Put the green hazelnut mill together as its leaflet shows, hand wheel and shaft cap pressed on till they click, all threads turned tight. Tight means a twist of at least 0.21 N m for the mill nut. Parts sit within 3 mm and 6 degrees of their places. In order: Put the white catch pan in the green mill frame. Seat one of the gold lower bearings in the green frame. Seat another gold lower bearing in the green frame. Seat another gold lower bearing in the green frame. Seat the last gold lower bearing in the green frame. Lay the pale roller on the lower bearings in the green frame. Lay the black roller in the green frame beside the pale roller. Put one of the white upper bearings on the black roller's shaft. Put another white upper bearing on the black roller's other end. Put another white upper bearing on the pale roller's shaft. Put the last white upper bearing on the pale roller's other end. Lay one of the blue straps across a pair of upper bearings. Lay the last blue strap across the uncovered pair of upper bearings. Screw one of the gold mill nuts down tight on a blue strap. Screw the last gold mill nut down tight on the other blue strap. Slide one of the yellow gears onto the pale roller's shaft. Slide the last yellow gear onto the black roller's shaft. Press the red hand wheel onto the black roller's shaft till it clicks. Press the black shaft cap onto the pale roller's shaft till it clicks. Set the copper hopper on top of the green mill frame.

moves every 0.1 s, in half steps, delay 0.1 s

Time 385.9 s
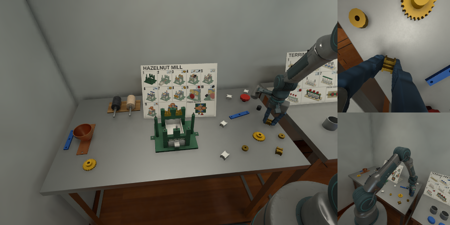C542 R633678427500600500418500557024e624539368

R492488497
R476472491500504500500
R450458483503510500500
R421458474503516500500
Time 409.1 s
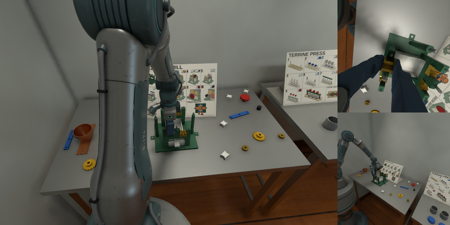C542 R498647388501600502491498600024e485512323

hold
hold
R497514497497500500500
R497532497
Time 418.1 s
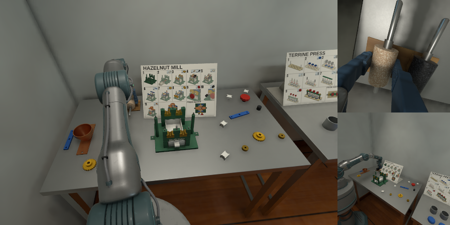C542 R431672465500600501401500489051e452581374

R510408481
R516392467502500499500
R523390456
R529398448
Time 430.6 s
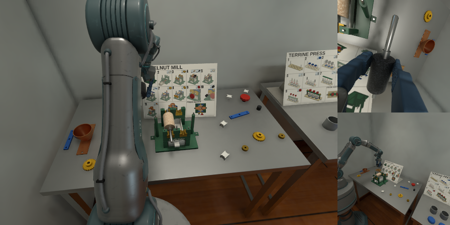C542 R459625425464593497407464491051e477524342

R596500440497500518500
R597500438499500517500
R597500438499500517500
R596500437499498517500
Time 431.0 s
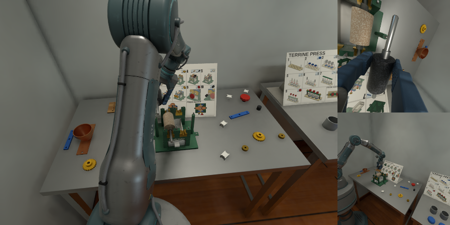C542 R479626413451587496413451491051e489521337

R595504438497498518500
R593512439499500517500
R580526446498500515500
R562538456499500511500
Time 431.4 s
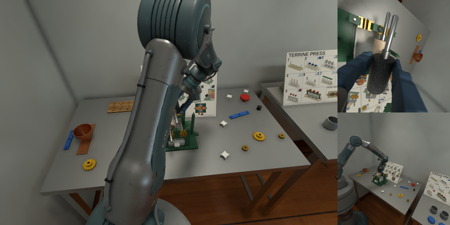C542 R499629401440580495421439492051e502522334

R535544477500498506500
R515542490
R502526496
R497506497502500499500
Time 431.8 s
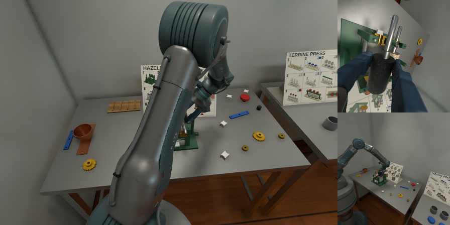C542 R506639396436577493424436492051e511528338

hold
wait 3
R499494498
R497494500
hold
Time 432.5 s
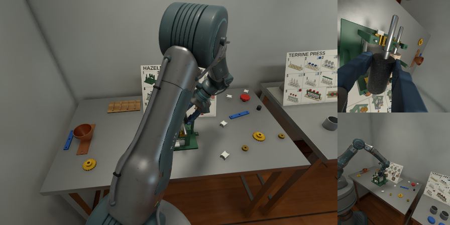C542 R506639396436577493424436492051e510528338

hold
R499494498
hold
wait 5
R500508497504502499500
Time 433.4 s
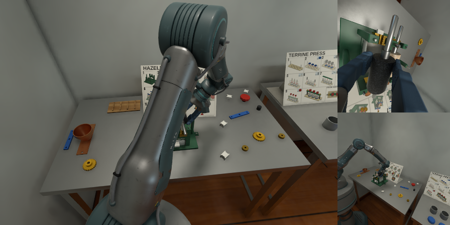C542 R506639397436577493424436492051e510528338

R500522497
R500528497
R499522498502500499500
R499514498
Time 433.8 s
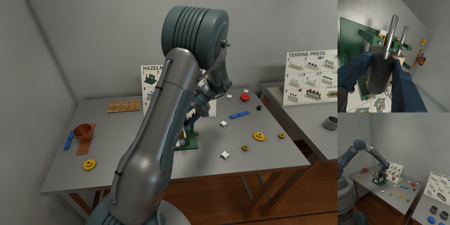C542 R506645397436577495424436492051e512530340

R499506498
R499500496
R499498493
hold
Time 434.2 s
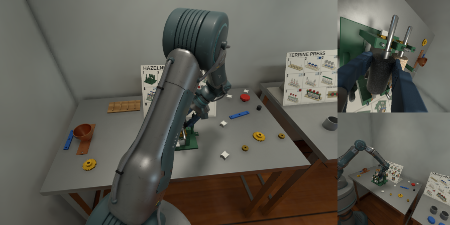C542 R506646396436577495424436491051e512531340

R500498497
R500498500
R500500500
R500500500
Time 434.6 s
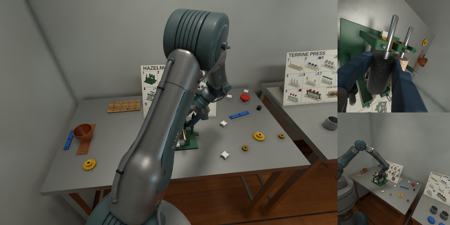C542 R506647396436577495424436492051e512531340

R499500498
hold
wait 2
R499498498502500499511
hold
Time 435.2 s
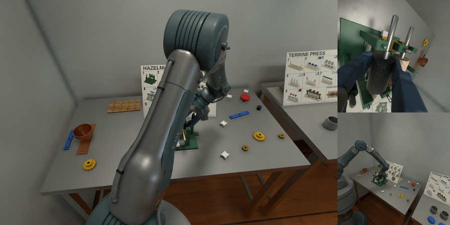C542 R506648396436577495423436492051e512532341

hold
R499500498500500500500
hold
hold
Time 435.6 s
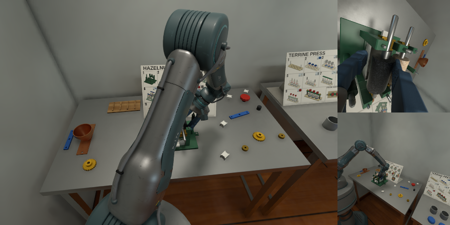C542 R506648396437577495423436492062e512532341

hold
R516478500
R533456501
R550438499
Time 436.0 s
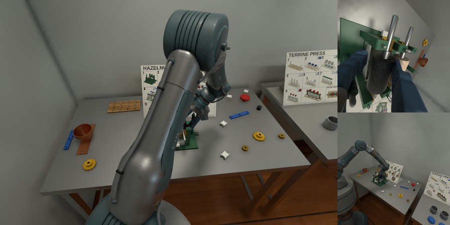C542 R508645397437577495423436492062e513531339

R558438497499504496500
R565462489495514488500
R568492477491526481500
R572526466489536472500
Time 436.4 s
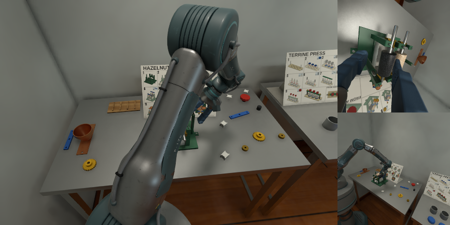C542 R521636396441580497420441499062e515527334

R573550459487544467500
R575562455485548462500
R577562454485550462500
R575562452485550462500
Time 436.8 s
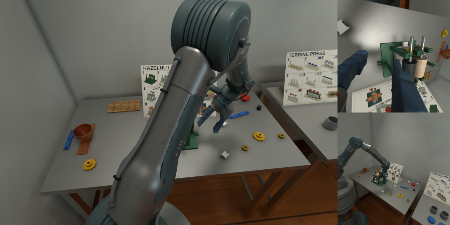C542 R535645389458591504413458526062e516525329

R577560451485548462500
R572558452485546462500
R568554456485544465500
R553542464488536471500
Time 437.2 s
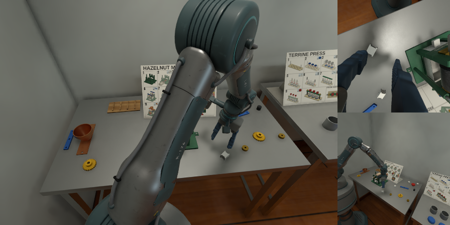C542 R551658379484599505421484559062e518525327

R539528474491524478500
R519514486497512487500
R506506492
R500500497500502497500
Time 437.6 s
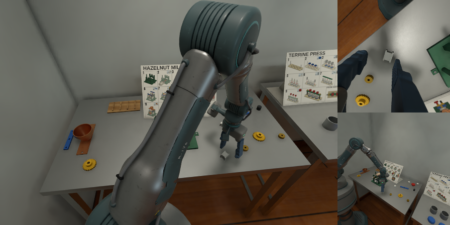C542 R560665374500600501432499574062e520527329

R499498498
hold
hold
R499496498500500500478
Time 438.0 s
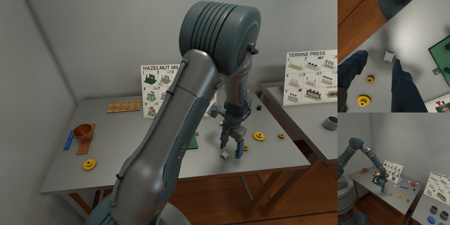C542 R560665374501600501433500574062e520527329

hold
hold
R497498497
hold
hold
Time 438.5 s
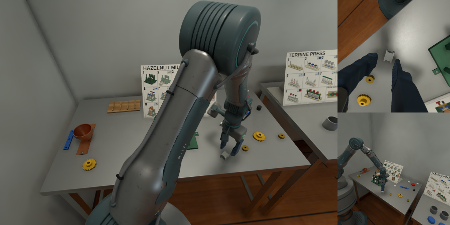C542 R560665374500600500433500574040e520527329

R499510496500502500500
R498534494500504500500
R499550493500506500500
R499552493
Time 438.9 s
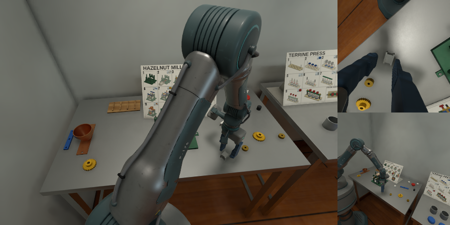C542 R560671373500600500435500576040e522530331

R499534496
R497514497
hold
hold
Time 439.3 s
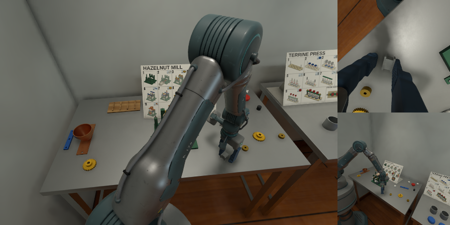C542 R560676373500600500435500576040e524533333

hold
R499498498500500500460
hold
hold
hold
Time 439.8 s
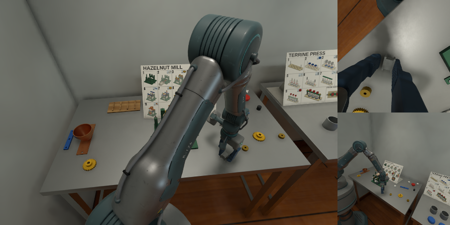C542 R560676373500600500435500576024e524533333

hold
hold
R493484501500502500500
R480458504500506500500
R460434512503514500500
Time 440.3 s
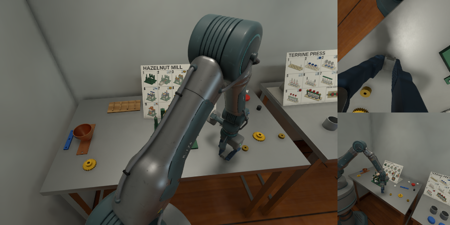C542 R559676373500600500435500576024e524532333

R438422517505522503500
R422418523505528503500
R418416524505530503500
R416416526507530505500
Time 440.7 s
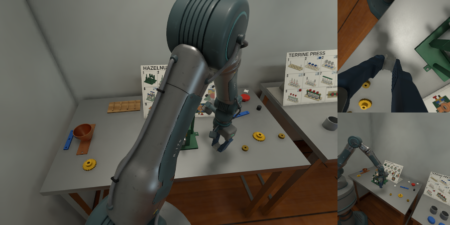C542 R548661377500600503447497585024e513522327

R418416524507530505500
R416420526507530505500
R415424527507532505500
R415442527507532505500
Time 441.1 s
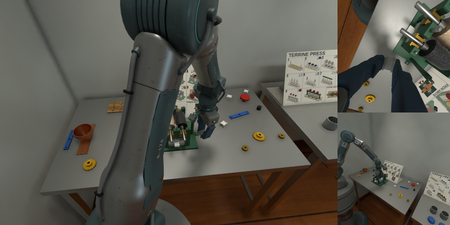C542 R531644382499600508467492594024e498513319

R416466526508530503500
R433496521505522503500
R461522510503512503500
R487528503501506502500
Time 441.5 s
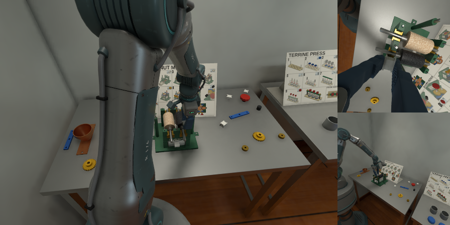C542 R514637388499599513489487598024e490509315

R499516498
hold
hold
hold
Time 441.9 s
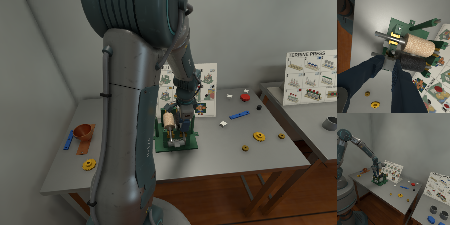C542 R513641388499599514490486599024e490510316

hold
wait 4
R497504497502500499500
R497510497
R499510498
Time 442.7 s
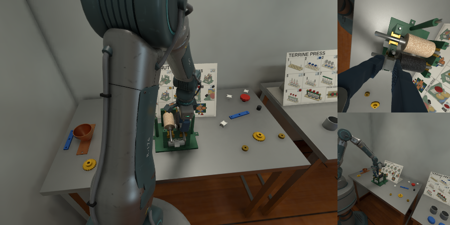C542 R513642388499599514490486599024e490510317

R500506500
R498504501
R497502503
R497502503494500500500
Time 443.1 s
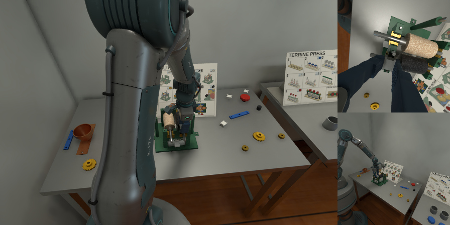C542 R513644389500599514490486599024e490511318

R497504500486500499500
R499506498485500498500
R499508498486500496500
R497504497492500499500
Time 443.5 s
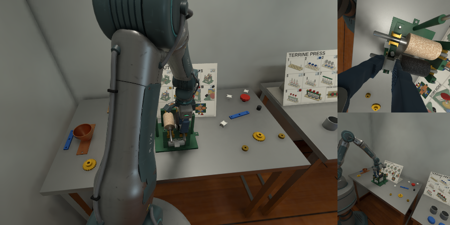C542 R513645389501600504490496599024e491513323

hold
hold
hold
R499498498
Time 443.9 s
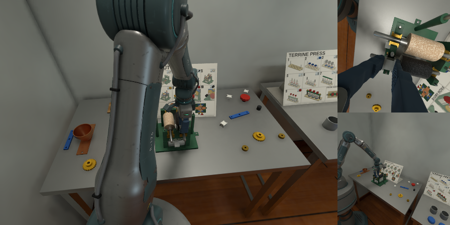C542 R513646389501600502490498599024e491514324

R499502498
R499510498497500500500
R499510498
R499506498
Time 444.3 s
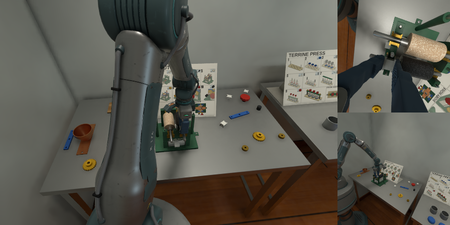C542 R513647389501600501490499600024e491515326

hold
hold
R497498497499500498510
hold
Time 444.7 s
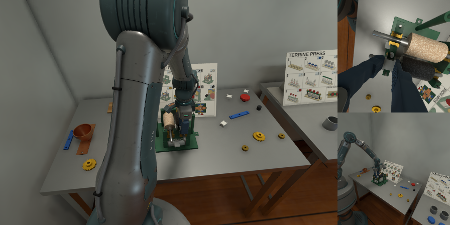C542 R513648389501600501490499600024e491515326

hold
hold
hold
hold
R499470498
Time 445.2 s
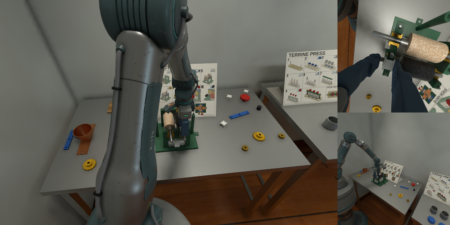C542 R513648389501600501490500600034e491515326

R501442502500496500500
R512434508501476502500
R525450510501454502500
R539470517500434500500
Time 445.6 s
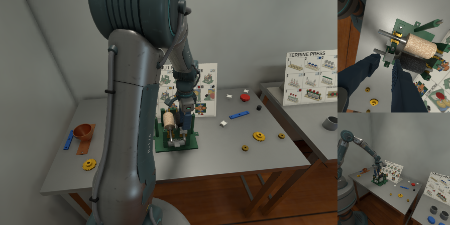C542 R515637390501600501474499596034e491512321

R544484520500422500500
R547494520500418500500
R548496522500416500500
R547500520500414500500
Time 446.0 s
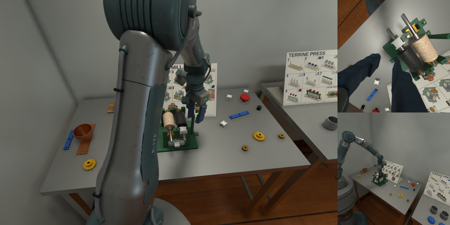C542 R524635395500600501430499572034e494513323

R548506522500414500500
R547514520500416500500
R548520519502416499500
R547526520502416499500
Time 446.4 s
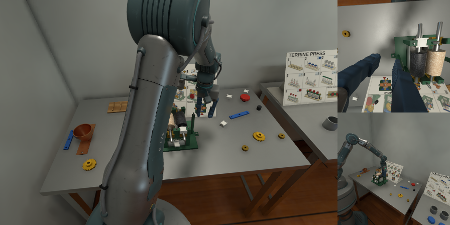C542 R534637400499600500402499518034e500518328

R547528520502416499500
R547532520500414500500
R547532520502414499500
R548532519502416499500
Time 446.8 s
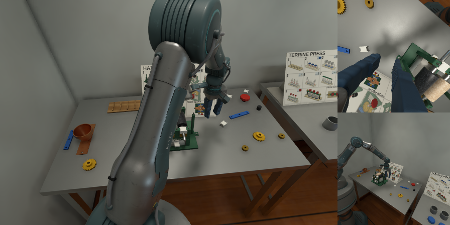C542 R546645405499600500413499451034e508526336

R547530520502416499500
R547532520502416499500
R548532522502416499500
R548532522502414499500
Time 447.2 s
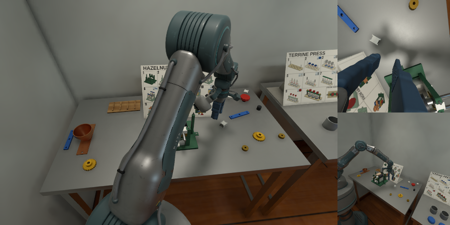C542 R556652410499600500457500410034e515535342

R547530520502414499500
R547530520502416499500
R547530520502416499500
R547532520502418499500
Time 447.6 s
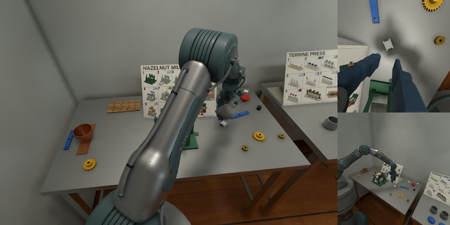C542 R567659415499600500517500402034e522545347

R544530517502422499500
R533522513502438499500
R522512510503456497500
R512504505503476497500
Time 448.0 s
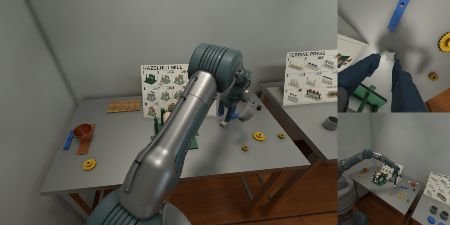C542 R574664418499600499557500418034e526552350

R506500500500490497500
hold
hold
hold
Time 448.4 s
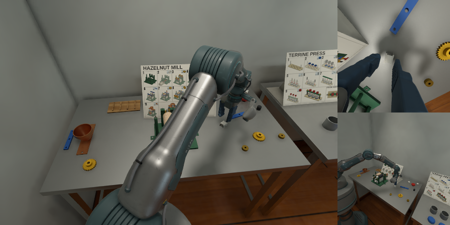C542 R575665419500600500563499422034e527554351

hold
R497498497
R497510497501500502506
R496532495501498502500
R493548495501496502500
R495548497
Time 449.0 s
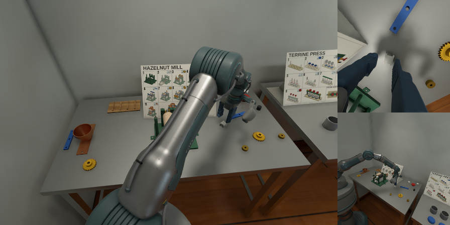C542 R575668418500600500563500423040e527555351

R496534498
hold
R497500497
hold
